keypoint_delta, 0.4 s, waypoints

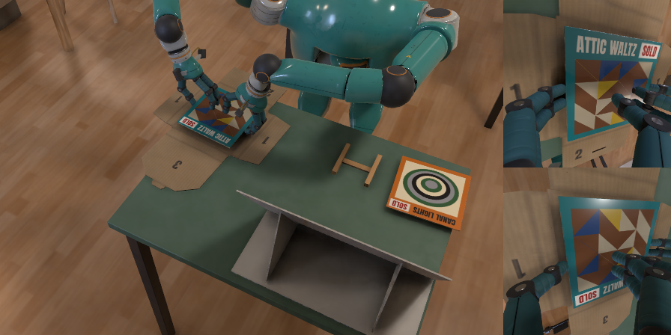R -146 1037 1086, 31 93 -20, 79 -37 -48, 63, tips 0 -36 145, 12 44 147, -12 44 147. L -37 1038 1016, -31 93 18, -80 -36 49, 66, tips 0 45 146, 12 -38 146, -12 -38 146. Base. Camera 1075, 0 78 63, 100 0 0

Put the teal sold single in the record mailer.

R521466489499499500500499501t500499500i500500500m500501500 L530465485502500499494498504t500500499i500496500m500502500 B500500500
